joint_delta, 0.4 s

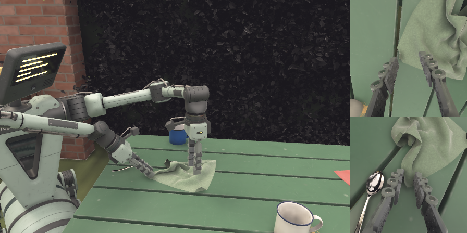R joints 116 -10 -109 98 -103 33 -124, 425 329 23, 26 62 -74, 93 -38 1, 22. L joints 110 60 -95 80 97 -103 -94, 579 413 92, 1 0 -100, -91 41 -1, 43. Torso joints 154. Camera 1118 -103 553, -73 58 -36, 62 78 1

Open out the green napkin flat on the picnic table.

R497498498498506501496501 L516656546750536449551500
